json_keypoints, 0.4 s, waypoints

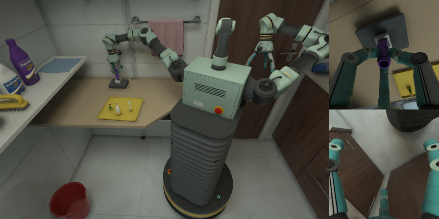R 334 -170 289, -24 -17 -96, 63 72 -29, 142, tips 0 -82 147, 71 41 147, -71 41 147. L 117 794 125, 1 -1 -100, 59 -81 1, 18, tips 0 16 146, 14 -9 146, -15 -9 146. Base. Camera -754 -175 768, 65 40 -64, 51 -86 -2
{"right": {"points": [363.0, -149.3, 403.7, 282.7, -227.9, 312.5, 385.6, -111.7, 265.7], "thumb": [0.0, -81.8, 146.7], "index": [70.7, 40.8, 146.7], "middle": [-70.7, 40.8, 146.7]}, "left": {"points": [115.6, 794.6, 244.9, 128.2, 778.5, 125.1, 106.0, 808.9, 124.6], "thumb": [0.0, 16.1, 146.3], "index": [14.4, -8.5, 145.8], "middle": [-15.2, -8.8, 146.0]}, "base": [0.0, 0.0, 0.000]}

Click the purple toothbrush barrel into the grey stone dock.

{"right": {"points": [362.8, -149.3, 403.8, 282.7, -227.9, 312.3, 385.5, -111.5, 265.9]}, "left": {"points": [116.4, 794.6, 235.2, 123.1, 784.9, 115.2, 109.6, 803.0, 115.1], "thumb": [0.0, 2.7, 140.0], "index": [-0.9, 0.3, 136.7], "middle": [0.9, 1.2, 136.9]}, "base": [-0.2, 0.0, 0.000]}
